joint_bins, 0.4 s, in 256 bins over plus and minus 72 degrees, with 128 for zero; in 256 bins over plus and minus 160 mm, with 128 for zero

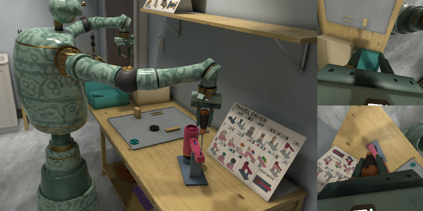R joints 88 68 -75 55 123 -120 153, 456 -620 312, 0 0 -100, -80 60 0, 33. L joints 111 47 -94 104 143 -118 7, 445 223 391, 0 -1 -100, -100 -1 0, 50. Torso joints 415. Base. Camera -168 -1437 792, 43 82 -38, 89 -45 3

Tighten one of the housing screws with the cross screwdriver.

128 128 128 129 128 128 131 53 128 128 128 128 128 128 128 117 128 128 128 128
